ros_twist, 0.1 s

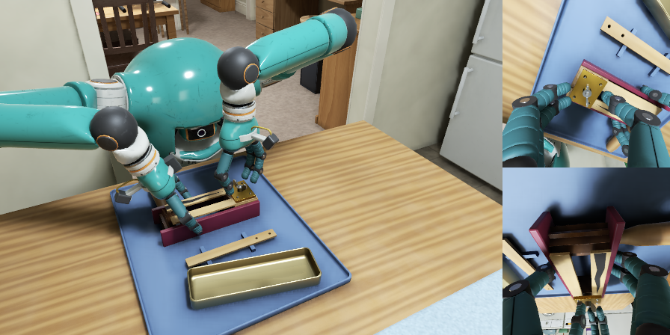R 481 -163 34, 2 43 -90, -100 7 1, 72, tips 0 -49 146, 12 40 146, -12 40 146. L 489 -51 76, 0 -2 -100, 38 -92 2, 44, tips 0 31 146, 12 -30 146, -12 -30 146. Base. Camera 1054 -324 531, -73 39 -56, 48 88 -1

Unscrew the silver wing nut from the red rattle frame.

right_twist: {linear: {x: 0.000, y: 0.000, z: 0.000}, angular: {x: 0.00, y: 0.00, z: 0.00}}
right_gripper: {position: 0.057}
right_thumb: {thumb_x: 0.000, thumb_y: 0.000, thumb_z: 0.000}
right_index: {index_x: 0.000, index_y: 0.000, index_z: 0.000}
right_middle: {middle_x: 0.000, middle_y: 0.000, middle_z: 0.000}
left_twist: {linear: {x: 0.004, y: 0.016, z: 0.004}, angular: {x: 0.00, y: 0.00, z: 0.00}}
left_gripper: {position: 0.044}
left_thumb: {thumb_x: 0.000, thumb_y: 0.000, thumb_z: 0.000}
left_index: {index_x: 0.000, index_y: 0.000, index_z: 0.000}
left_middle: {middle_x: 0.000, middle_y: 0.000, middle_z: 0.000}
cmd_vel: {linear: {x: 0.000, y: 0.000}, angular: {z: 0.00}}
